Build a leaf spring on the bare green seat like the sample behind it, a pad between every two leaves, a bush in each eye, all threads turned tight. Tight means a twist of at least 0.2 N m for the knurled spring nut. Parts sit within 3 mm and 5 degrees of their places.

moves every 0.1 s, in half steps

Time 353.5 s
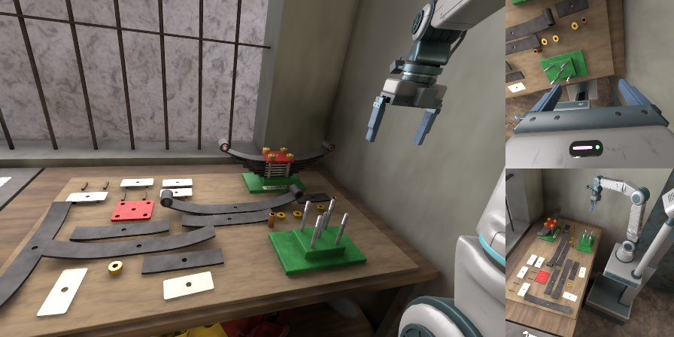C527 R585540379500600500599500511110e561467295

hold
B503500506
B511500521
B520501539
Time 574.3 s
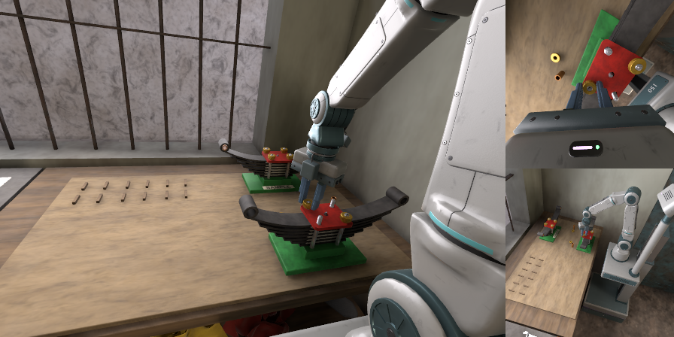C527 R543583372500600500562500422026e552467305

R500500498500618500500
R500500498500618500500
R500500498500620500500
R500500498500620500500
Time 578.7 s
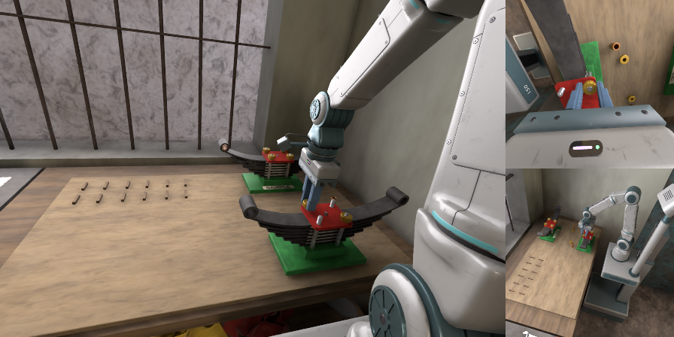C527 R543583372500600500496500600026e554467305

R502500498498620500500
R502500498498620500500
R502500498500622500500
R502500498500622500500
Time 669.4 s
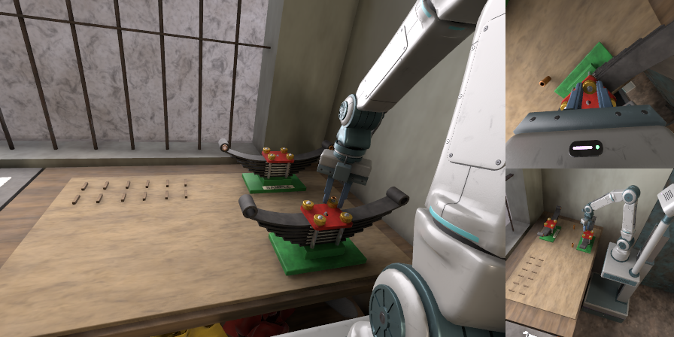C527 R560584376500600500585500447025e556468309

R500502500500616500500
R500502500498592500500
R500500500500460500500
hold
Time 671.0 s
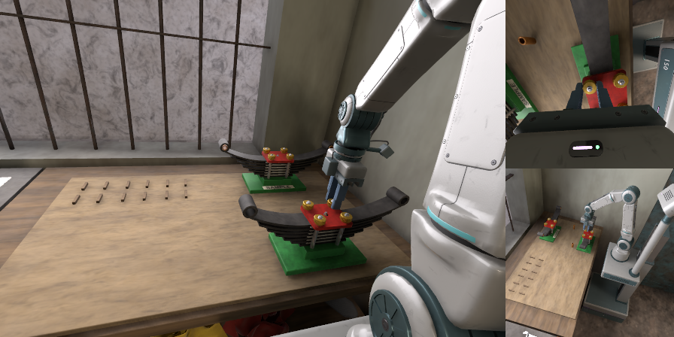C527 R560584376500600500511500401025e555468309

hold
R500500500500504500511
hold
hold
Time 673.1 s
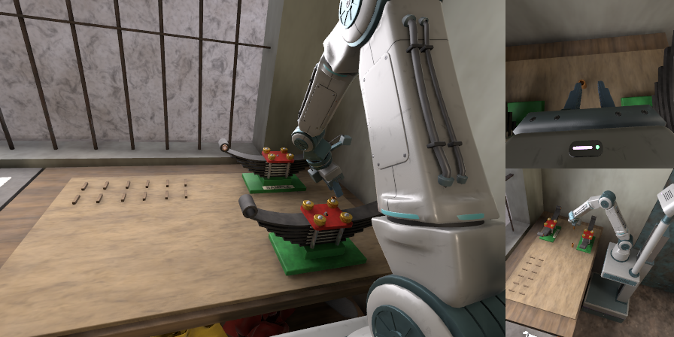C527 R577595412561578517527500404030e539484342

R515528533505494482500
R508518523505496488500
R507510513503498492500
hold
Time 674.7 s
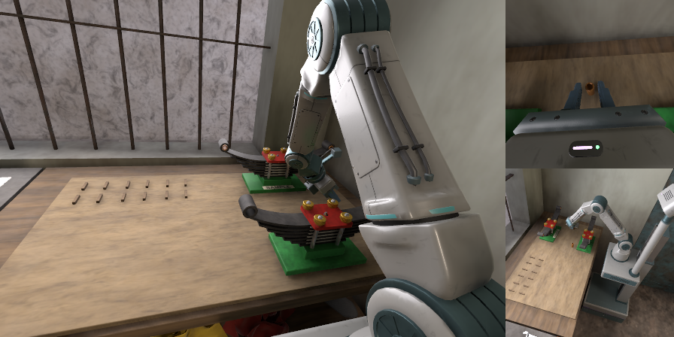C527 R579604417568570521529500404030e532493350

R500510500e498506506
Re498502502
hold
hold
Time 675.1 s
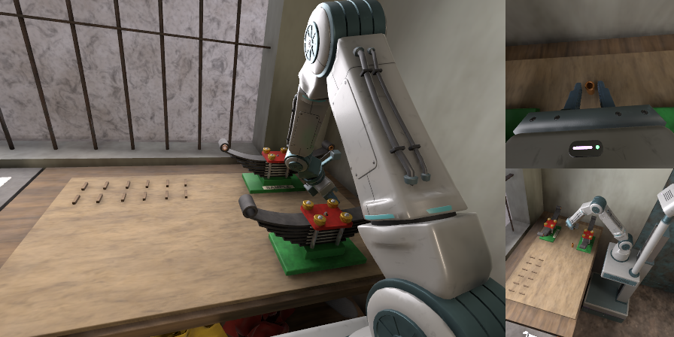C527 R579606417568570521530500404030e532494351

R500500500
R500500500500500502478
hold
R500500500500500500500
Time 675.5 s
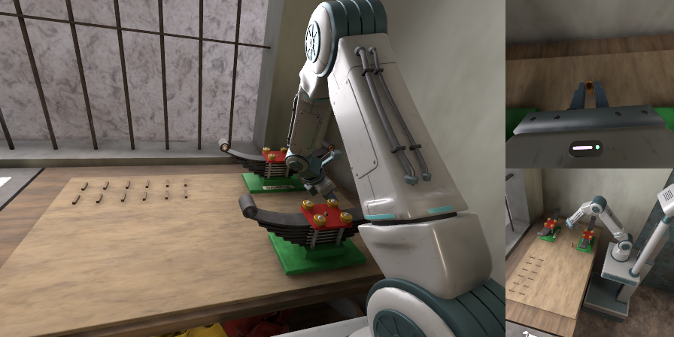C527 R579606417567571521529500404017e532494351

hold
hold
hold
R498480498500498502500
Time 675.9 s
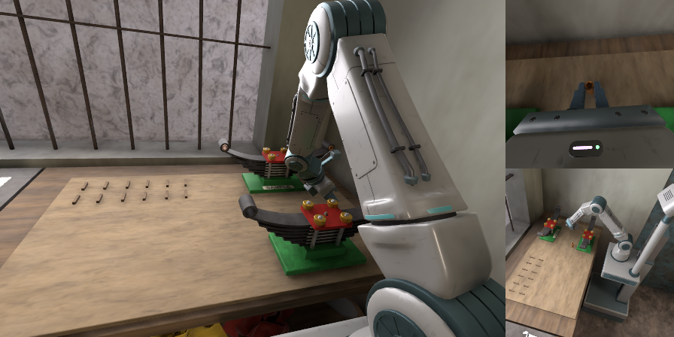C527 R579606417567571521530500404017e532494351

R492464495498496504500
R477462488495488512500
R459476481493478517500
R450482478490472521500
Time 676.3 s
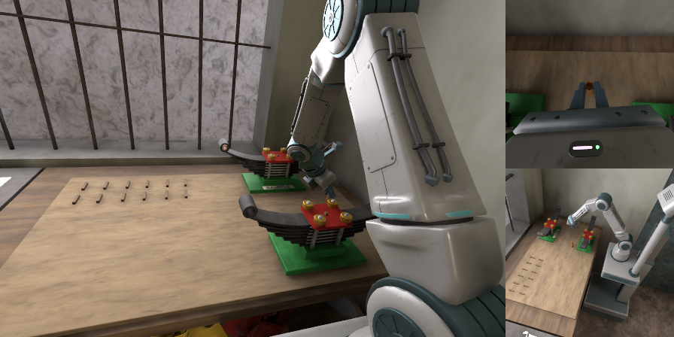C527 R573599414558577526540500408017e536487344

R446484474488472523500
R446486474486472525500
R444486471484472525500
R444486471484470523500
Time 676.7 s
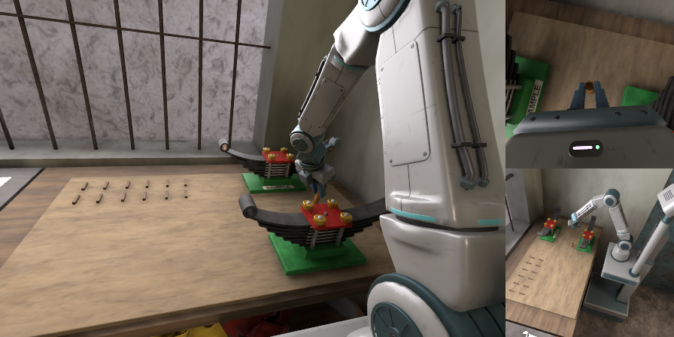C527 R562596409539588527558500418017e543479335

R444486471482470521500
R444486469480470520500
R444486469480472520500
R444486469480472520500
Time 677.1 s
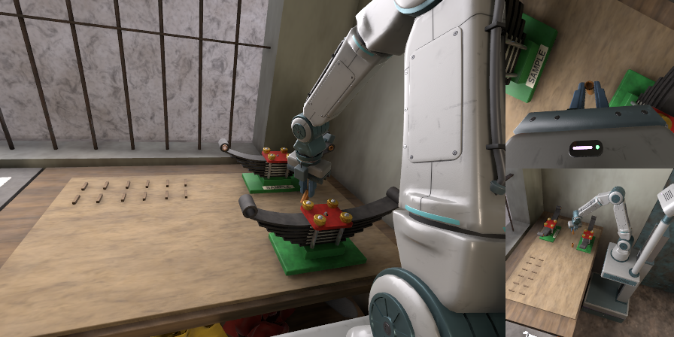C527 R550593403520595522573500432017e551475329

R444484467478470518500
R446484468477470516500
R446484468477470516500
R446484468475470514500e522502504
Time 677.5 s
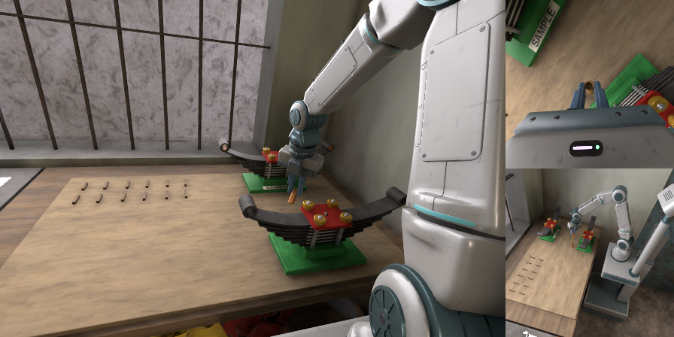C527 R539590396505599509586500449017e555474327

R447482466475470512500e519504510
R449482466475472512500
R449482464473472512500
R451482466473470510500
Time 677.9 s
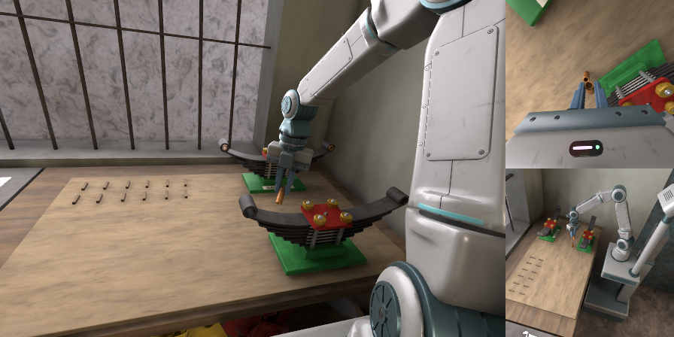C527 R528586389497600491594500467017e558475329

R451482466473470508500
R451482464473472506500
R451482464472472504500
R453480466472470502500
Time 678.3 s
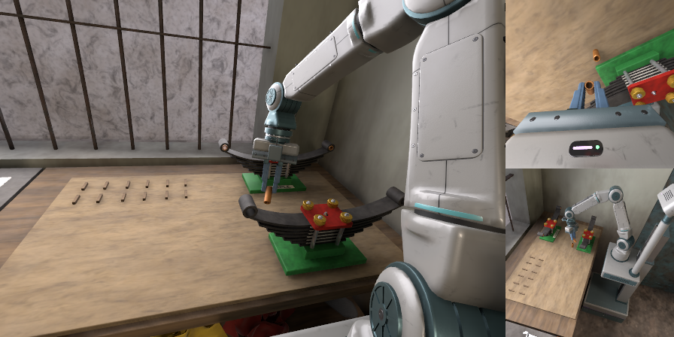C527 R518582383496596472599500487017e557478334

R453480466472470502500
R455480466472472500500
R455480466474472500500
R457480466474472498500
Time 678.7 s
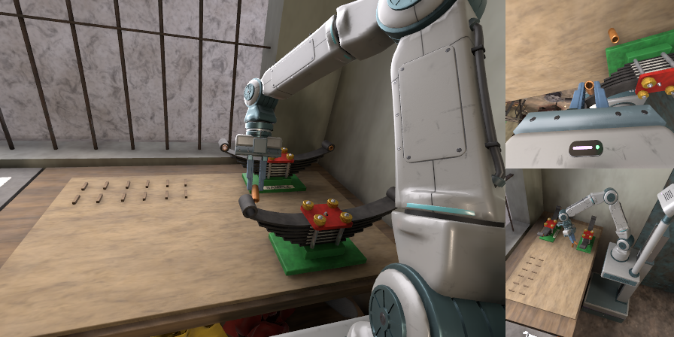C527 R508578376504589454600500508017e554482341

R460480469474474496500
R466484473478476496500
R474488480482482497500
R481490486488488497500
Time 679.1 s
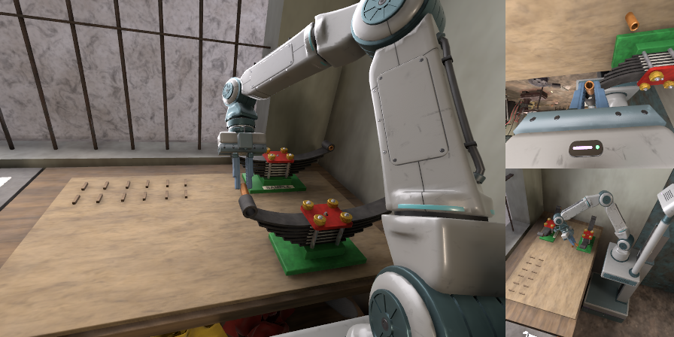C527 R502575371514581443597500523017e548487347

R489494491492492497500
R494498496
R498498498
hold
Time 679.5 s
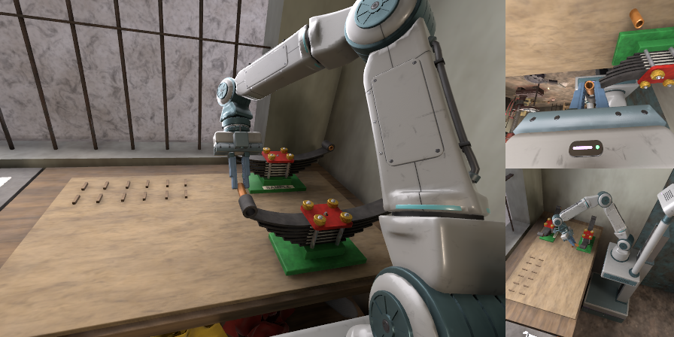C527 R500575370516580442597500526017e547488349

hold
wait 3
R502502494
R505502490500502502500
R505500488
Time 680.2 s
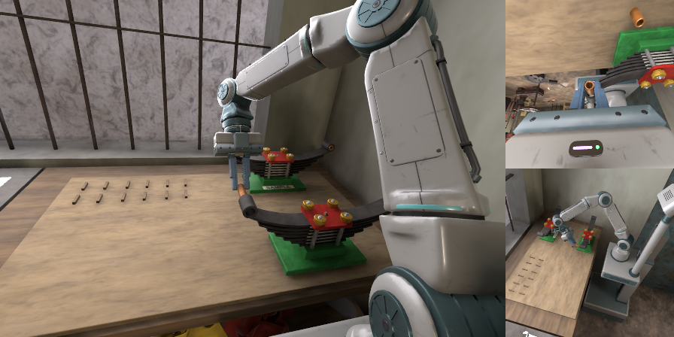C527 R501575369515580442597500525017e547488348

R505498492
R502500494
R500500496
R500498496
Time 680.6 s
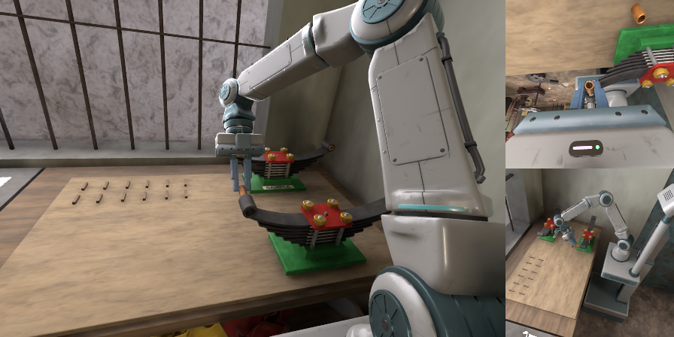C527 R501575368514580442597501525017e548487347

R500496496
hold
R502496498
R500498498498500498500
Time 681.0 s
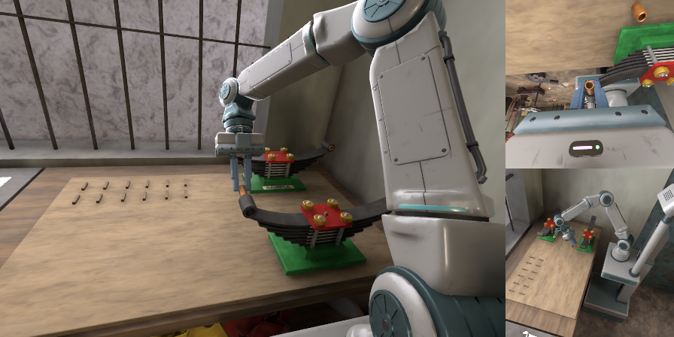C527 R501574367514580442597501525017e548486346

R500498498496500498500
R502498496492500497500
R502500496492500499500
hold
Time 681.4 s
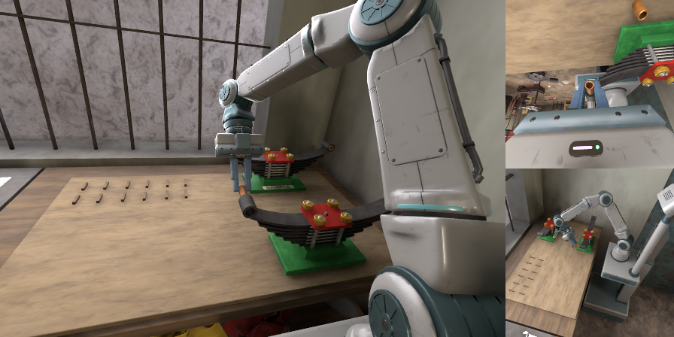C527 R501575367515578439597500525017e548487347

hold
hold
R500500496496500498500
R503502492492500497500
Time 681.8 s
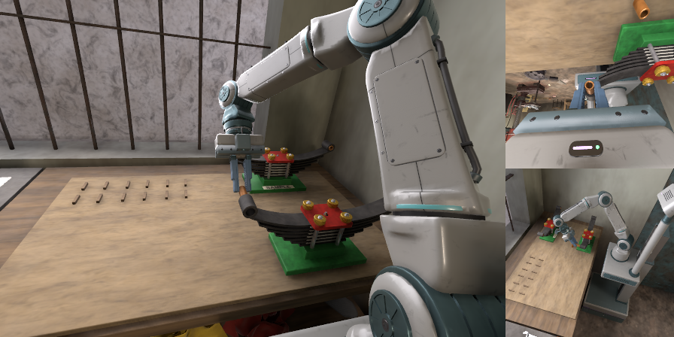C527 R502575367516577438597500525017e547488348

R503502490490500497500e503514516
R503504488490500497500
R505504486490500497500
R505502484492500497500
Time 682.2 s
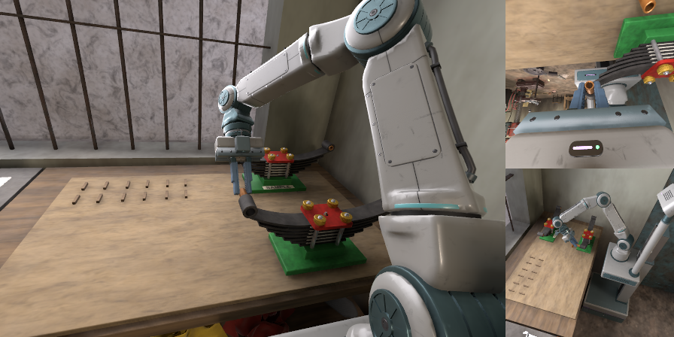C527 R502575365517573433597500525017e548490351

R505502484494500498500
R505502484
R505500484
R505500484498500500500
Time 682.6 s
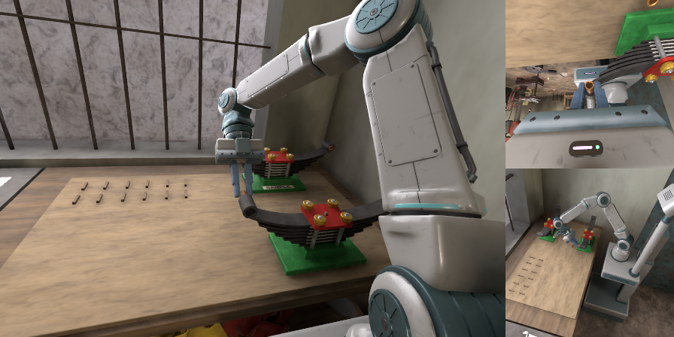C527 R502576363517572432597500525017e548490350

hold
R503500490
R502500494
hold
hold
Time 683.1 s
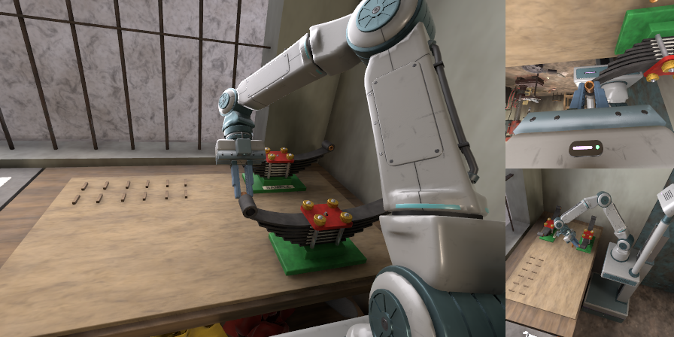C527 R503576362517571432597500525017e548489350

R500500500498500500510
R500500504498500500509
R497504514
R496506520
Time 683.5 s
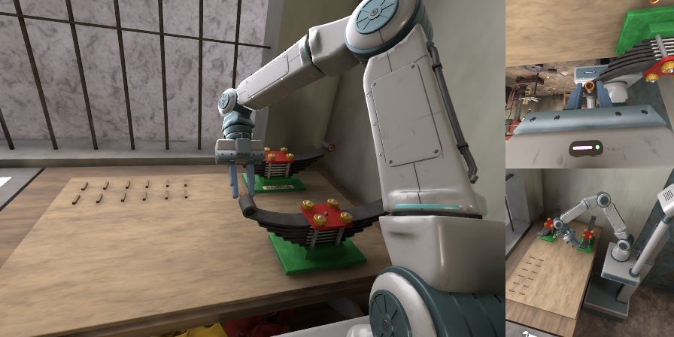C527 R502576363517571432597501525026e548490351

R494506524
R494506524
R495504516
R497502508
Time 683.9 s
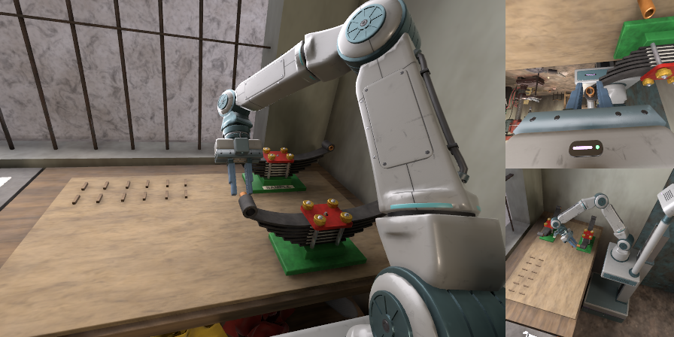C527 R501577368517571431597501525026e547493354

hold
hold
R500500500500500500486
R500500498
